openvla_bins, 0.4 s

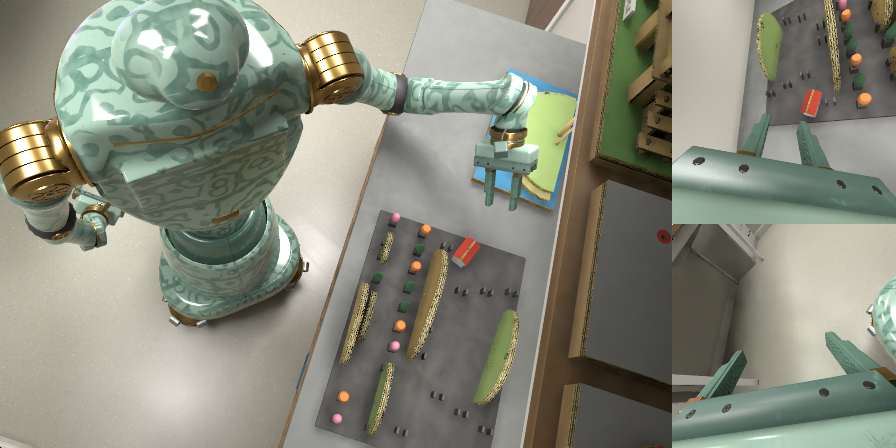R -663 -101 1517, -17 -61 77, 81 36 47, 110. L 335 -45 1076, 3 91 41, -79 -23 57, 38. Base. Camera 1945, 11 -34 -93

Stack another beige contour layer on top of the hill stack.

128 128 128 128 128 128 255 86 195 90 155 83 139 89 128 128 128
